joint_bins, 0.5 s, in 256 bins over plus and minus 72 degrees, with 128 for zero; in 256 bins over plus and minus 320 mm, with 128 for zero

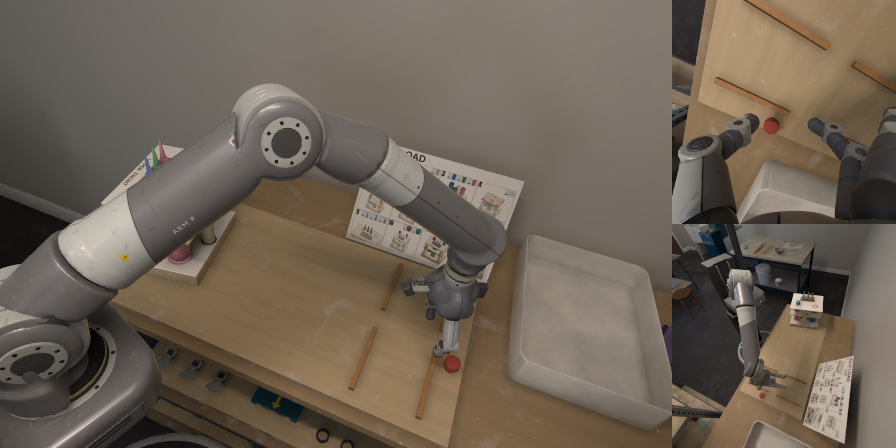R joints 18 53 -19 77 2 62 -101, 629 -326 950, -1 0 -100, 74 68 -1, 67, tips 0 -46 176, 30 125 157, 0 44 178, -30 124 157. Torso joints 849. Base. Camera 56 -460 1711, 59 44 -67, 66 -75 8

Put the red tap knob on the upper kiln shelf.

138 144 131 105 125 135 121 112 128 128 128 128 128 128 128 128 128 128 128 128 128 128 128 128
